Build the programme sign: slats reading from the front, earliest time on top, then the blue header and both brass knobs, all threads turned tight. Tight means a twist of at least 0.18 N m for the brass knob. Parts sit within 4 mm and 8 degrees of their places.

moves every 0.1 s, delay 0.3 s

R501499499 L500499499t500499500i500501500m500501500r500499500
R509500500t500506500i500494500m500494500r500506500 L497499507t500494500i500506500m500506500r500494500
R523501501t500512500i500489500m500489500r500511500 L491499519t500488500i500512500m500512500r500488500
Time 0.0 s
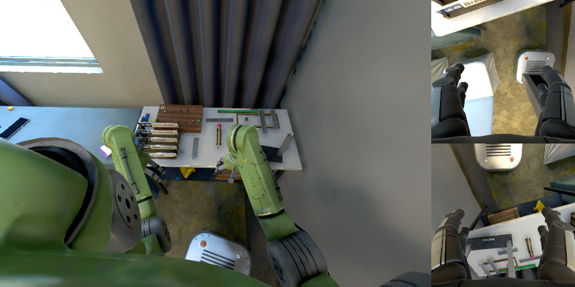C557 R520661317500600500405500531126t518426647i518574647m482574647r482426647e545613246 L426669324500600500595500469126t518574647i518426647m482426647r482574647e458625256

R536502503t500511500i500489500m500489500r500511500 L483503525t500489500i500512500m500512500r500488500
R544503505t500504500i500499500m500499500r500501500 L475509524t500495502i500506502m500506502r500494502
R547503505t500509502i500484503m500484503r500516503 L475512514t500484503i500526503m500526503r500474503
R547503504t500497500i500498500m500498500r500502500 L480513499t500501499i500502499m500502499r500498499
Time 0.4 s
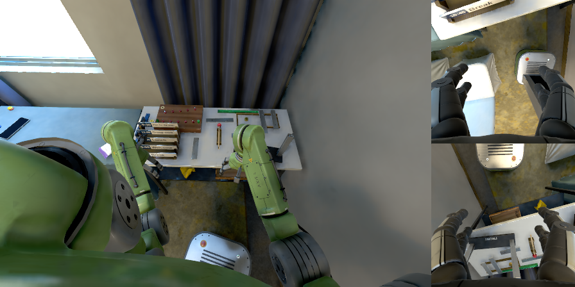C557 R527661318500600500405500531115t518435647i518565647m482565647r482435647e547613246 L424669330500600500595500469114t518565647i518435647m482435647r482565647e456625261

R543502503t500500499i500498499m500498499r500502499 L487510491t500503498i500498498m500498498r500502498
R536501501t500499499i500502499m500502499r500497499 L495504493t500506498i500494498m500494498r500506498
R524501501t500519501i500475500m500475500r500525500 Lt500500499i500494499m500494499r500506499
R510501500t500502500i500501499m500501499r500499499
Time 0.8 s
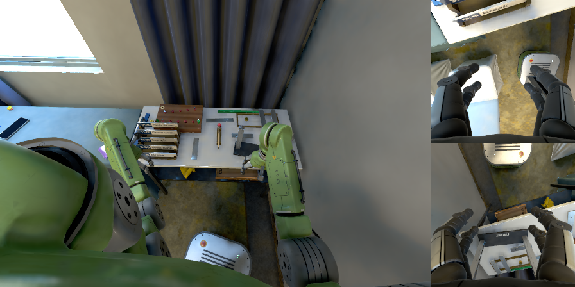C557 R547663320499600500405500531101t518439648i518557649m482557649r482443649e551613244 L414675333501600499595499469092t518557648i518449649m482449649r482551649e452626268

R502500500
hold
Rt500496499
hold
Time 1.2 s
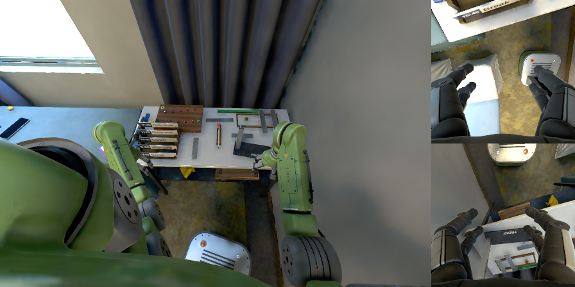C557 R555663321500600500405500530087t518447648i518549648m482549648r482451648e553613245 L413676333500600500595500469103t518560647i518441647m482441647r482559647e451627268

R500499498
R500499497 L501498497
hold
hold
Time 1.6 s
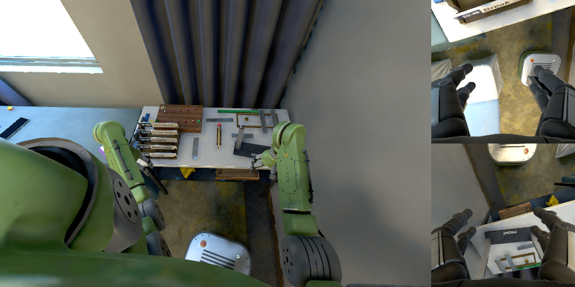C557 R555663321500600500405500531104t518440647i518560647m482560647r482440647e553613245 L413676333500600500595500469103t518560647i518440647m482440647r482560647e452627268

R501499499
B504501495
B514504481
B528508463
B539511448
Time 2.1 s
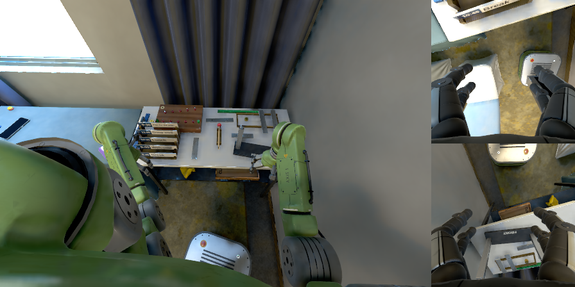C557 R555663321500600500405500531104t518440647i518560646m482560646r482440647e553613245 L413675333500600500595500469103t518560647i518440647m482440647r482560647e452627268

B545512441
B546512440
B541511446
B531509458
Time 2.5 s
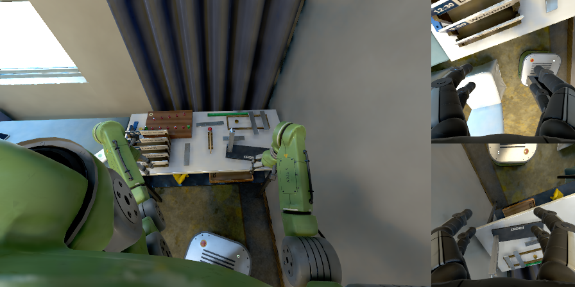C556 R555662322500600501405500531104t518440647i518560646m482560646r482440646e553613249 L414675335500600501595500469104t518560647i518440647m482440647r482560647e452627271

B517505476
hold
hold
hold
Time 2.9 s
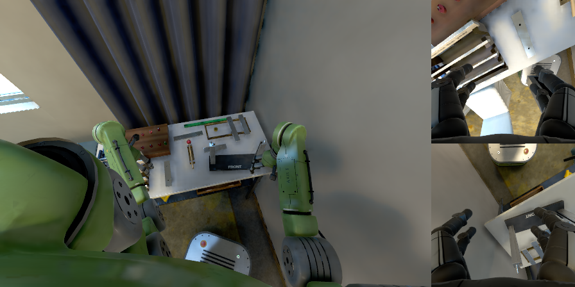C557 R555663319500600499405500531104t518440647i518560646m482560646r482440646e553613241 L414676331500600499595500469104t518560647i518440647m482440647r482560647e452627263

hold
hold
hold
hold
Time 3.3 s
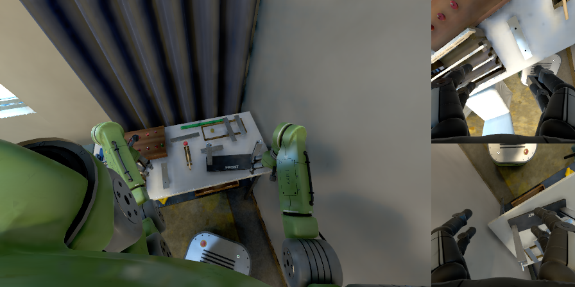C557 R555662321500600500405500531104t518440647i518560646m482560646r482440646e553613246 L413675333500600500595500469104t518560647i518440647m482440647r482560647e452627269

hold
hold
hold
L492499510t500492500i500504500m500504500r500496500
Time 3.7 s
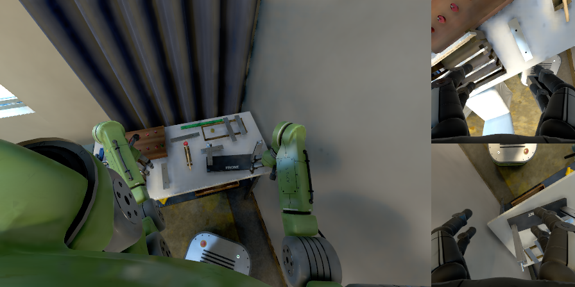C557 R555663320500600499405500531104t518440647i518560646m482560646r482440646e553613244 L413676332500600499595500469104t518560647i518440647m482440647r482560647e452627266

L484501521500502500500t500486500i500509500m500509500r500491500
L480503517501510502500t500487500i500511500m500511500r500489500
L479505505502520504500t500493500i500511500m500511500r500489500
L479506493503529505500i500511500m500511500r500489500
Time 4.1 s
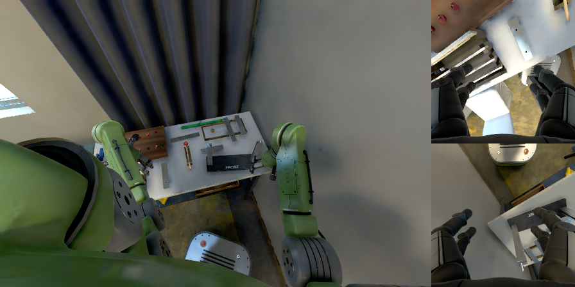C557 R555663321500600500405500531104t518440647i518560646m482560646r482440646e553613246 L412675335500600500595500469102t518558647i518441647m482441647r482559647e450627270

L479506484504534505500t500498500i500511500m500511500r500489500
L478507482505536505500t500496500i500511500m500511500r500489500
L477509485505536505500t500494500i500512500m500512500r500488500
L477510490505536504500t500493500i500512500m500512500r500488500
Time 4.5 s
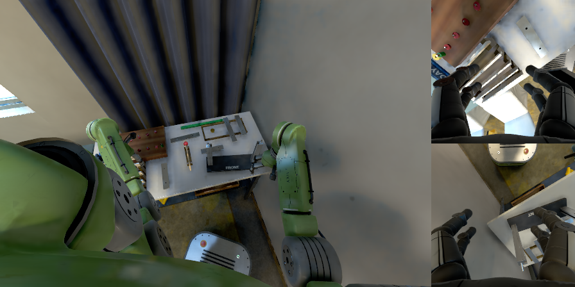C557 R555663320500600500405500531104t518440647i518560646m482560646r482440646e553613244 L403678337496600502583504445076t518546647i518454647m482454647r482546647e447629272

L479512493505534503500t500489500i500512500m500512500r500488500
L484516495504522502500t500488500i500513500m500513500r500487500
L491517496502510501500t500488500i500513500m500513500r500487500
L497510497t500488500i500506500m500506500r500494500
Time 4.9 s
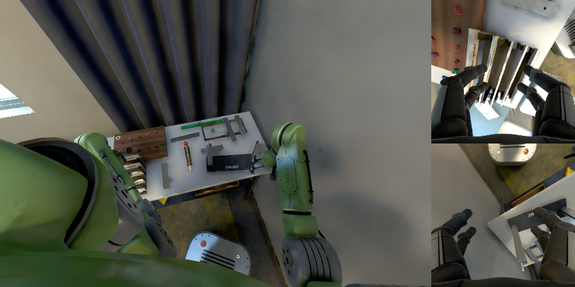C557 R555663321500600500405500531104t518440647i518560646m482560646r482440646e553613245 L393682333494599513543514411057t518540647i518467647m482467647r482533647e447633269

L500503498t500488500i500506500m500506500r500494500
Lt500496498i500508497m500508497r500492497
Lt500486494i500526489m500526489r500474489
Lt500497500i500501500m500501500r500499500
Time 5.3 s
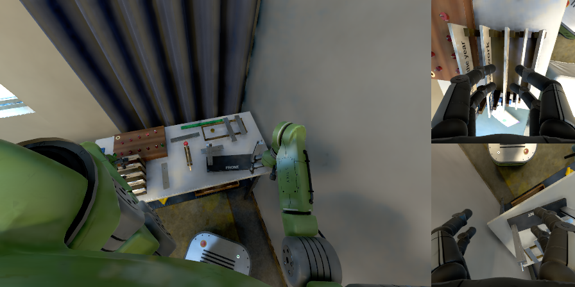C557 R555663321500600500405500531104t518440647i518560646m482560646r482440646e553613245 L388688331496598517523518404029t518526647i518481647m482481647r482519647e446635267

Lt500490498i500511496m500511496r500489496
L500499500t500506503i500487505m500490504r500510504
Lt500503502i500491503
Lm500491503r500509503
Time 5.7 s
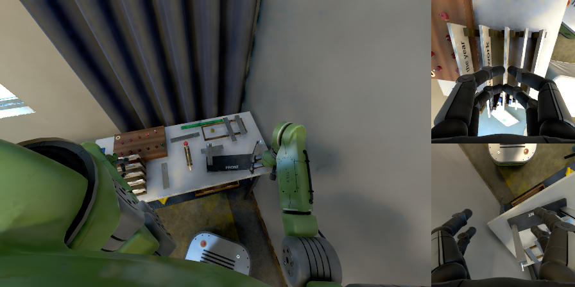C557 R555663321500600500405500531104t518440647i518560646m482560646r482440646e553613245 L388688331496598517523518404000t518513643i518497642m482494643r482506643e446635268

hold
hold
L492506497
L484514494
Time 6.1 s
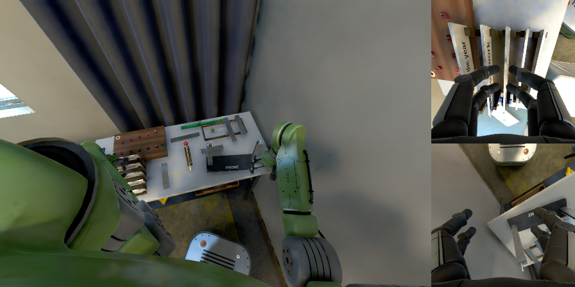C557 R555663321500600500405500531104t518440647i518560646m482560646r482440646e553613245 L388688332496598517523518404015t518516646i518486646m482485646r482515646e446635268

L484518494
L487517496
L492516497
L497514497t500497500i500503500m500503500r500497500
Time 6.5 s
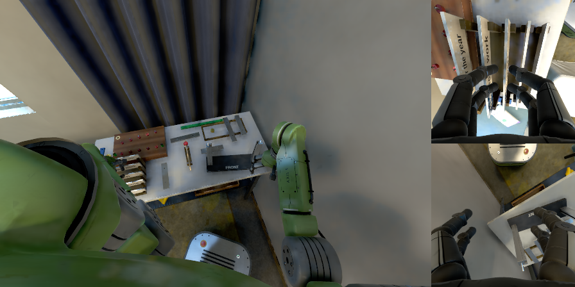C557 R555663321500600500405500531104t518440647i518560646m482560646r482440646e553613245 L384691331496598517523518404016t518516647i518484647m482484647r482516647e444635269

L499507498498500500500t500495500i500505500m500505500r500495500
L500502499496500500500t500495500m500505500r500495500
L500498500496500500500t500495500i500505500m500505500r500495500
L500499500496500499500t500495500i500505500m500505500r500495500
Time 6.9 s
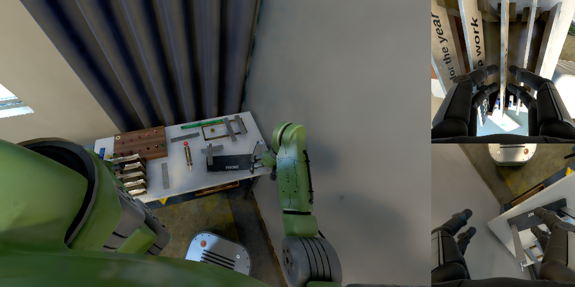C557 R555663321500600500405500531104t518440647i518560646m482560646r482440646e553613245 L380699330496598517523518404016t518516647i518484647m482484647r482516647e442636270

Lt500495500i500505500m500505500r500495500
L501499499499500500500t500499499i500502499m500502499r500498499
Lt500494496i500510495m500510495r500491495
Lt500488493i500518490m500518490r500482490
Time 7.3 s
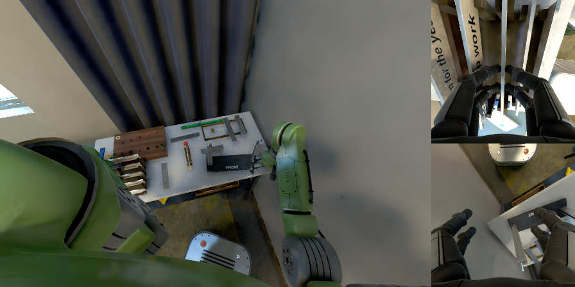C557 R555663321500600500405500531104t518440647i518560646m482560646r482440646e553613245 L380699330497599511523512403004t518510647i518490647m482490647r482510647e440635272

Lt500484492i500523488m500523488r500477488
Li500522489
L501496499499500500500m500521489
L503483499495500499500
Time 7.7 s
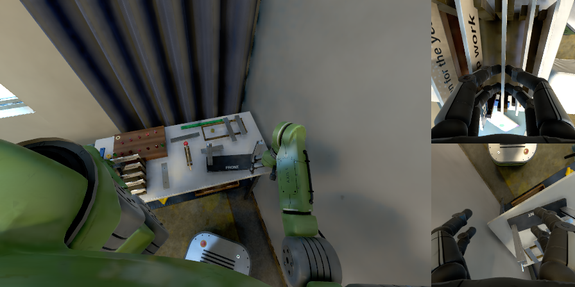C557 R555663321500600500405500531104t518440647i518560646m482560646r482440646e553613245 L380700330497599510523511403001t518508646i518491646m482492646r482509646e440635272

L507470500492500498500r500479489
L523469500493500498500
L540474499496501499500e517500494
L550480499498502499500e524504487
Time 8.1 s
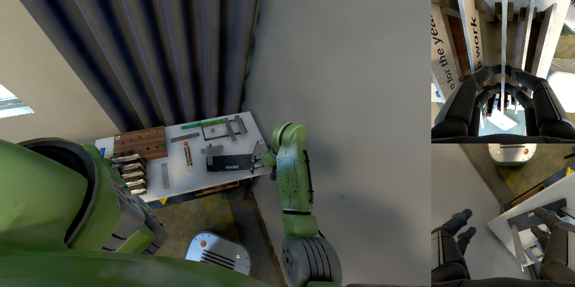C557 R555663321500600500405500531104t518440647i518560646m482560646r482440646e553613245 L381697330498600507523507403000t518508646i518492646m482492646r482508646e440634273

L553484500
L554487503500502499500
L553488508500502499500
L550488516500502499500
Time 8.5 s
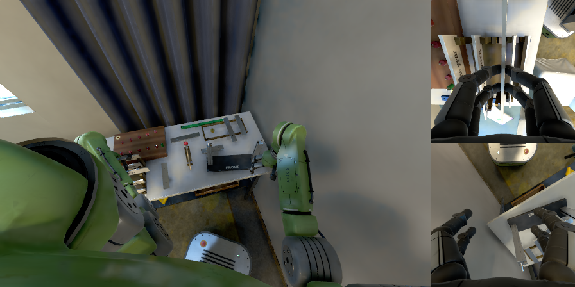C557 R555663321500600500405500531104t518440647i518560646m482560646r482440646e553613245 L395685330499600500522500402000t518508646i518492646m482492646r482508646e446633271

L549488522
L549489522500502499500
L550489519500502499500
L552489516
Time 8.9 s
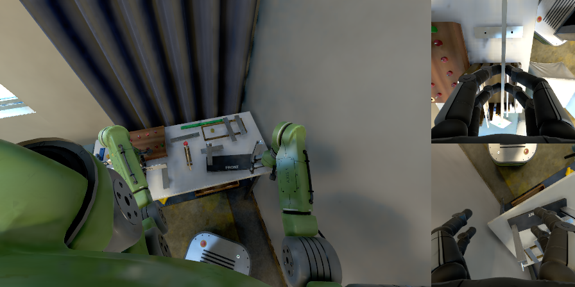C557 R555663321500600500405500531104t518440647i518560646m482560646r482440646e553613245 L417680334499600500520500402000t518508646i518492646m482492646r482508646e453632267

L554489513500502498500
L554490509
L554490506501502499500e508496503
L554490502e508498503
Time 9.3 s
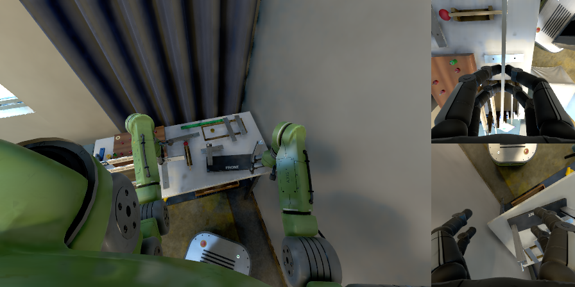C557 R555663321500600500405500531104t518440647i518560646m482560646r482440646e553613245 L438675343499600500518500402000t518508646i518492646m482492646r482508646e455629269

L554490499500502499500
L554489497500502499500
L554487495500502499500
L552483495
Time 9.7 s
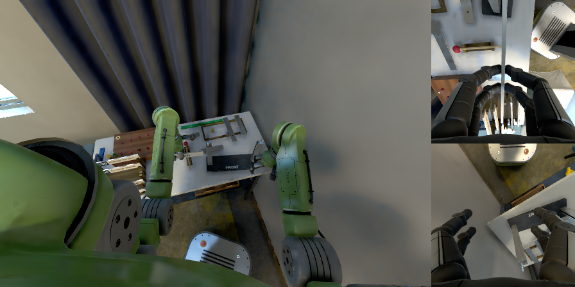C557 R555663321500600500405500531104t518440647i518560646m482560646r482440646e553613245 L461671346499600500515501401000t518508646i518492646m482492646r482508646e459627271

L551480498500501499500
L549478505500502499500
L549478511500502499500
L548478515500502499500e524484528
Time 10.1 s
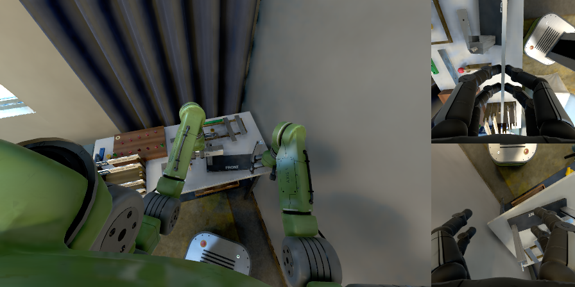C557 R555663321500600500405500531104t518440647i518560646m482560646r482440646e553613245 L484666345499600500512500401000t518508646i518492646m482492646r482508646e463622273

L547479516500502499500e525483530
L547484517500502499500e526481528
L545491516500502499500e526483524
L531506510
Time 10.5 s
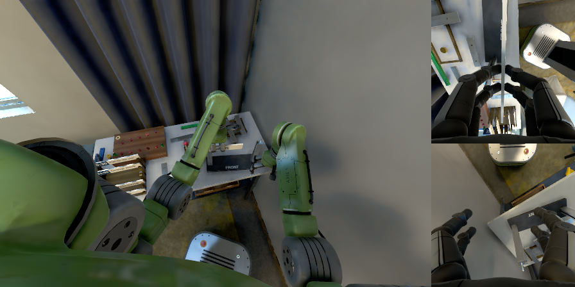C557 R555663321500600500405500531104t518440647i518560646m482560646r482440646e553613245 L505657349499600500509500400000t518508646i518492646m482492646r482508646e472615283

L515518504
L504516501
hold
hold
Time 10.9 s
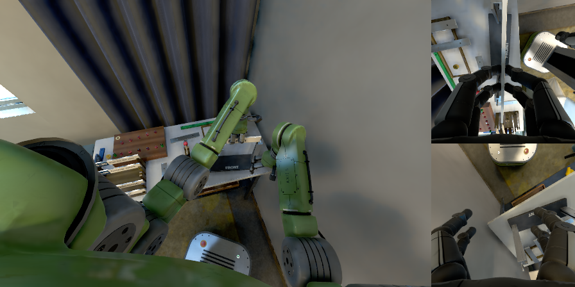C557 R555663320500600500405500531104t518440647i518560646m482560646r482440646e552613244 L523654355499600499507499400000t518508646i518492646m482492646r482508646e482609293

hold
hold
hold
L499500499
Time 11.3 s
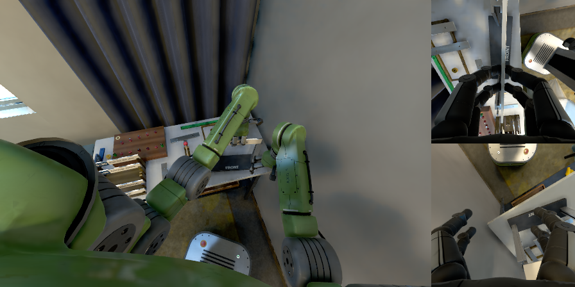C557 R555663320500600500405500531104t518440647i518560646m482560646r482440646e552613244 L525658356500600500507500400000t518508646i518492646m482492646r482508646e483611293

hold
hold
hold
L498498502502500497500
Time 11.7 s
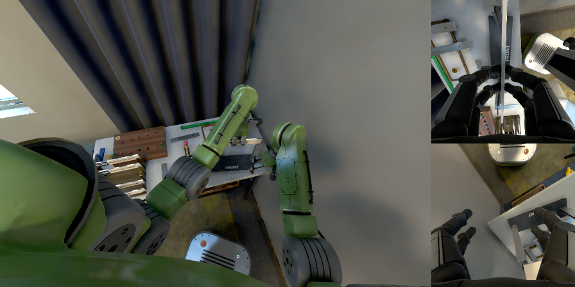C557 R555663321500600500405500531104t518440647i518560646m482560646r482440646e552613244 L524658356500600500507500400000t518508646i518492646m482492646r482508646e482611293

L497498505502500495500
L498498505
L498499504
L499502502501500499500
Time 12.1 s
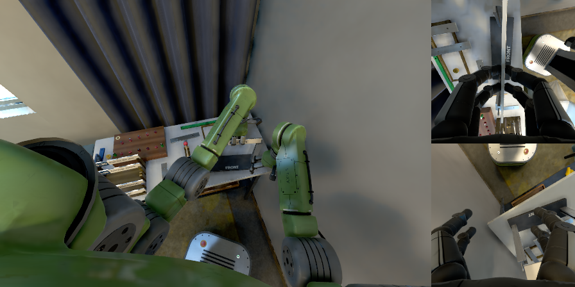C557 R555663321500600500405500531104t518440647i518560646m482560646r482440646e552613244 L524658357502600501507501400000t518508646i518492646m482492646r482508646e482612293

L499505500
L499506499
L499507499
L497506499
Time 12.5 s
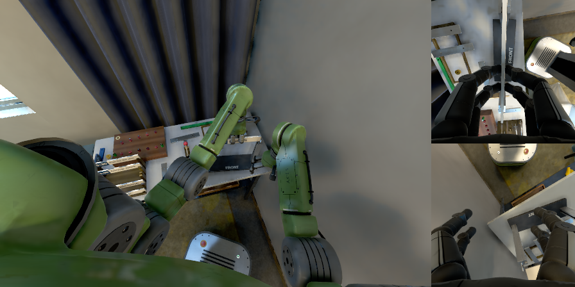C557 R555663321500600500405500531104t518440647i518560646m482560646r482440646e552613244 L524659359505600502507502400000t518508646i518492646m482492646r482508646e481612293

L495504498
L497504499500500501500
L499506499500500503500
L500508499500500503500
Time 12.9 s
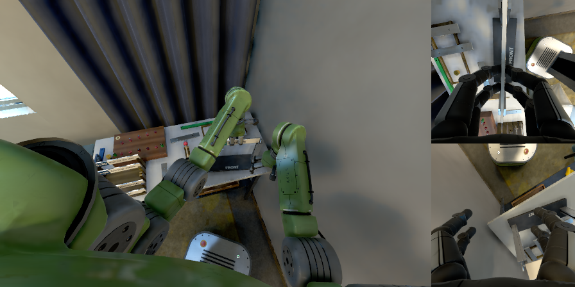C557 R555663321500600500405500531104t518440647i518560646m482560646r482440646e552613244 L523662359505600502507502400000t518508646i518492646m482492646r482508646e480614293

L500509499500500503500
L500506499
L499501499500500501500
hold
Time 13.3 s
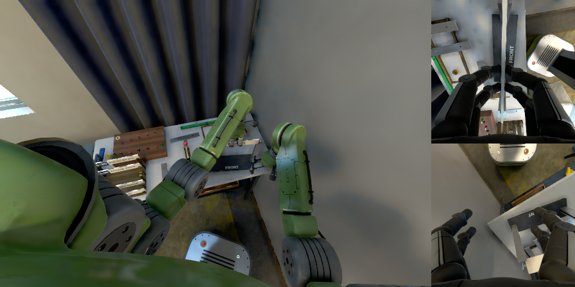C557 R555663321500600500405500531104t518440647i518560646m482560646r482440646e552613244 L523665359501600502507502400000t518508646i518492646m482492646r482508646e481615293

hold
L499516499
L499534499
L499545499
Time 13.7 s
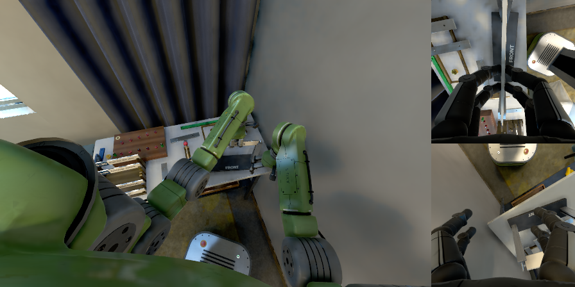C557 R555663320500600500405500531104t518440647i518560646m482560646r482440646e552613244 L523666359500600502507502400000t518508646i518492646m482492646r482508646e481615293

L499550499
L500552499
L499552499
L499547499
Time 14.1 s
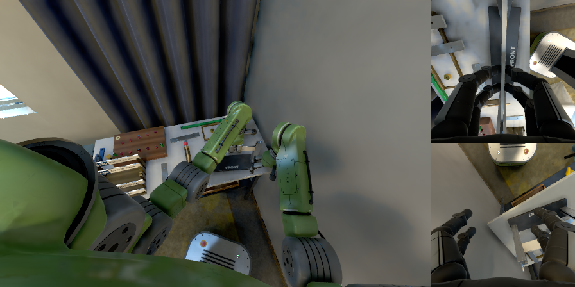C557 R555663321500600500405500531104t518440647i518560646m482560646r482440646e552613244 L523681359500600501507501400000t518508646i518492646m482492646r482508646e481619293

L500540499
L500529499
L499518499t500489495i500517491m500516492r500484492
L499508499t500496499i500506498m500506498r500494498
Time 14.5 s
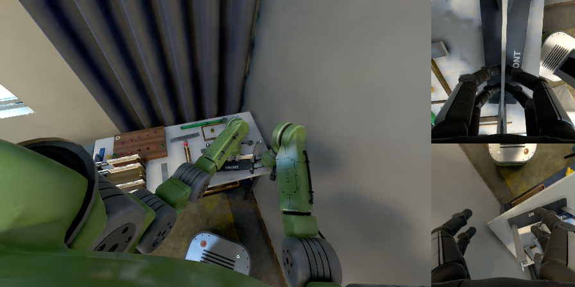C557 R555663321500600500405500531104t518440647i518560646m482560646r482440646e552613244 L523702359500600501507501400000t518508646i518492646m482492646r482508646e482623294

Lt500501500i500499500m500499500r500501500
Lt500501500m500499500r500501500
Lt500502500i500498500m500498500r500502500
Lt500502500i500498500m500498500r500502500
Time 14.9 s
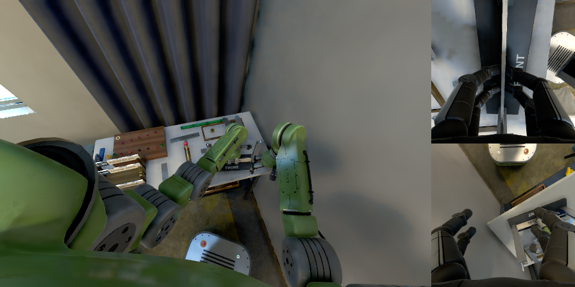C557 R555663320500600500405500531104t518440647i518560646m482560646r482440646e552613244 L523709359500600502507502400001t518509646i518491646m482491646r482509646e483624296

Lt500505500i500495500m500495500r500505500
L500499499i500495500
Lm500496500r500504500
Lt500502500
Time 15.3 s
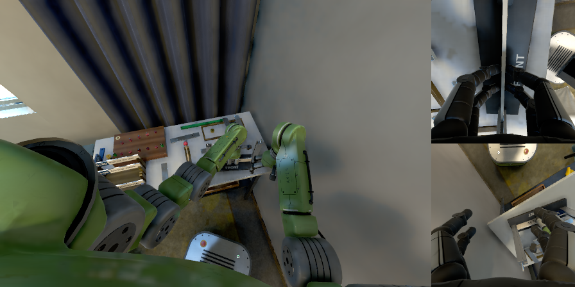C557 R555663321500600500405500531104t518440647i518560646m482560646r482440646e552613244 L523710359500600502507502400006t518511646i518489646m482489646r482511646e483624295

hold
hold
hold
hold
L499483500e498502498
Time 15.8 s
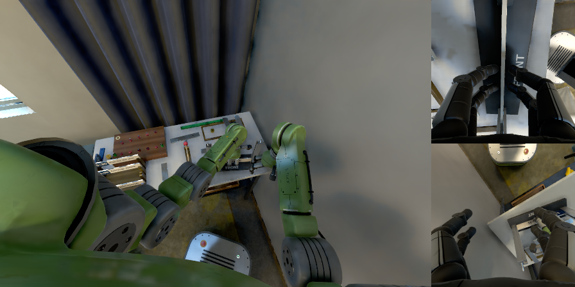C557 R555663321500600500405500531104t518440647i518560646m482560646r482440646e552613244 L523709359500600502507502400016t518516646i518484646m482484646r482516646e483624295

L499466504
L498462519
L497467535501499500500
L494473546501498500500
L488480548501498500500
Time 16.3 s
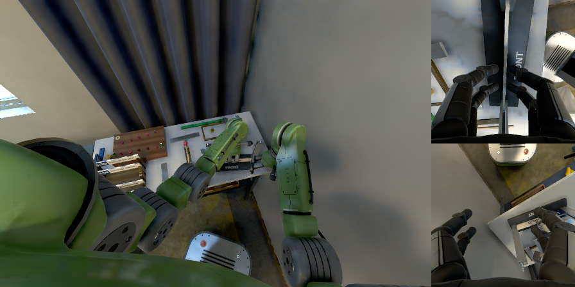C557 R555663320500600500405500531104t518440647i518560646m482560646r482440646e552613244 L523700361500600502507502400016t518516646i518484646m482484646r482516646e482624294

L474485540502498500500
L459489526502498500500
L449492511502498501500
L445494502503499501500
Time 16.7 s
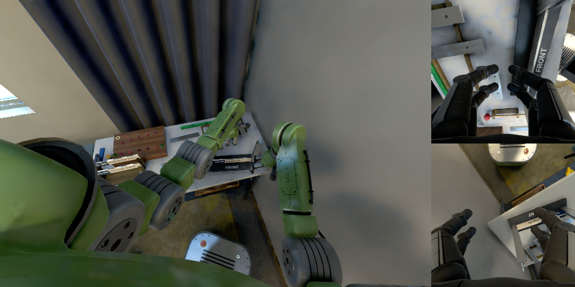C557 R555663321500600500405500531104t518440647i518560646m482560646r482440646e552613244 L519690380500600503509503400016t518516646i518484646m482484646r482516646e485614308

L444497498502499500500
L444498498502498500500
L445498499
L445498497501498501500
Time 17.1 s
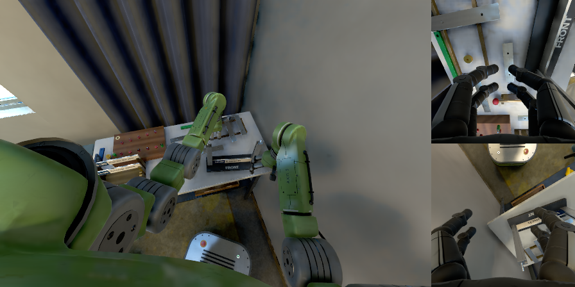C557 R555663320500600500405500531104t518440647i518560646m482560646r482440646e552613244 L497687385500600506511506401016t518516646i518484646m482484646r482516646e476616308

L446497491501498501500e479512485
L447495484502498501500e480513480
R500499498 L449494478e482512477
L450493474501499501500
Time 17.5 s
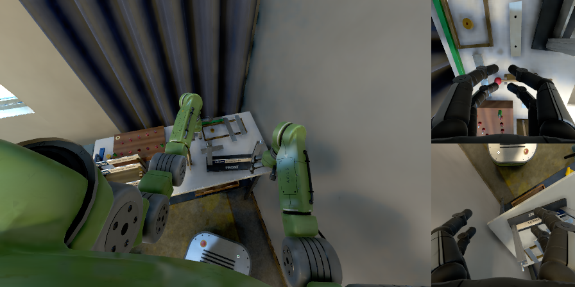C557 R555663320500600500405500531104t518440647i518560646m482560646r482440646e552613244 L473686384500600508514508401016t518516646i518484646m482484646r482516646e465620303

L452494472501498501500
L452493473501498501500
L452494473501498501500
L452494473501498501500
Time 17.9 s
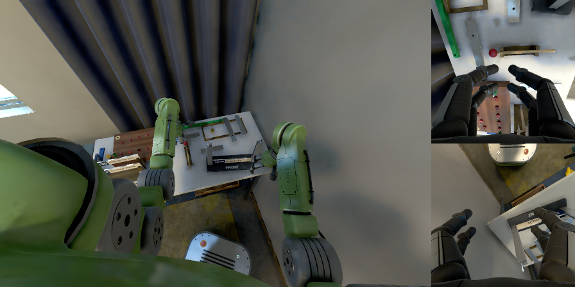C557 R555663321500600500405500531104t518440647i518560646m482560646r482440646e553613244 L451684375499599511516511402016t518516646i518484646m482484646r482516646e457625293

L453494473501498501500
L452493472501499501500
L452493472501499501500
L452494472501498501500
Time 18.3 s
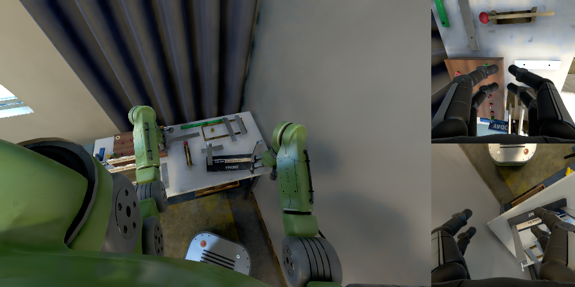C557 R555663321500600500405500531104t518440647i518560646m482560646r482440646e553613245 L430681364499599513519513403016t518516646i518484646m482484646r482516646e451628283

L452493472501498501500
L452494472501498501500
L453500473501498502500
L456507475501498501500
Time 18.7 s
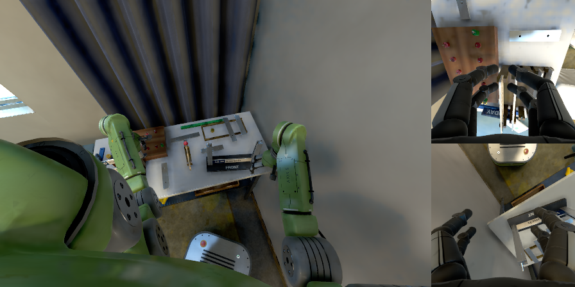C557 R555663321500600500405500531104t518440647i518560646m482560646r482440646e553613245 L408679352498599515521515403016t518516646i518484646m482484646r482516646e448628277

L471517483501499501500
L486523491
L496516496
hold
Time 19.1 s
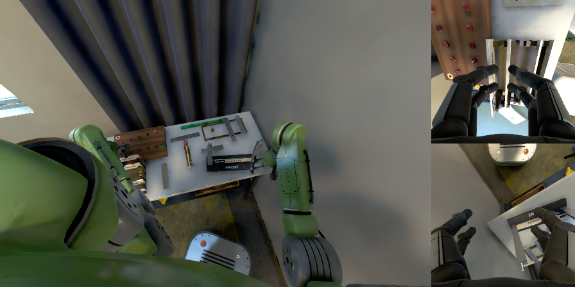C557 R555663321500600500405500531104t518440647i518560646m482560646r482440646e553613245 L389680342497598517523517404016t518516646i518484646m482484646r482516646e442629275

hold
L501499499
hold
hold
